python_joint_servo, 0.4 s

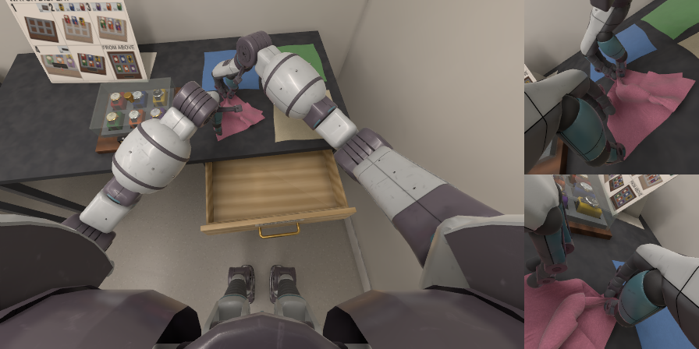R joints 51 9 -48 75 48 -65 -18, 732 133 879, 1 0 -100, 50 86 1, 0, tips 22 52 150, 30 71 154, 6 69 153. L joints 23 32 -33 121 7 -90 52, 575 160 901, 1 -1 -100, -98 -21 -1, 54, tips 21 -21 153, 30 -96 154, 6 -95 155. Torso joints 565. Base. Head 0 66. Camera 92 0 1521, 41 0 -91, 0 -100 0
right.servo_j([0.898, 0.159, -0.838, 1.314, 0.831, -1.128, -0.321])
right.gripper.move(0.000)
right.move_thumb(0.022, 0.052, 0.150)
right.move_index(0.030, 0.071, 0.154)
right.move_middle(0.006, 0.069, 0.153)
left.servo_j([0.408, 0.551, -0.576, 2.106, 0.127, -1.566, 0.910])
left.gripper.move(0.054)
left.move_thumb(0.021, -0.021, 0.153)
left.move_index(0.030, -0.096, 0.154)
left.move_middle(0.006, -0.095, 0.155)
torso.move(0.565)
base.move(0.000, 0.000, 0.000)
head.move(0.000, 1.150)

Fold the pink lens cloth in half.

right.servo_j([0.897, 0.159, -0.839, 1.316, 0.829, -1.129, -0.319])
right.move_thumb(0.024, 0.069, 0.143)
right.move_index(0.029, 0.058, 0.148)
right.move_middle(0.007, 0.065, 0.151)
left.servo_j([0.406, 0.524, -0.588, 2.016, 0.094, -1.496, 0.916])
left.gripper.move(0.056)
left.move_middle(0.006, -0.096, 0.154)
head.move(-0.003, 1.151)
